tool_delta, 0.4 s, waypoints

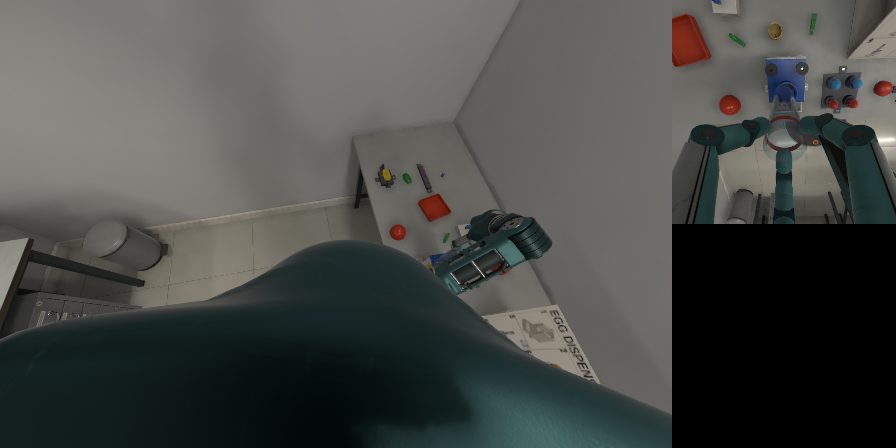R 381 647 229, 0 100 0, -37 0 -93, 36, tips 0 -25 152, 23 13 152, -23 13 152. Base. Camera 962, 0 91 42, 100 0 0

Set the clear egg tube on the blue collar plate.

R501503503500500500486t500515494i480490491m520486490 B500500499
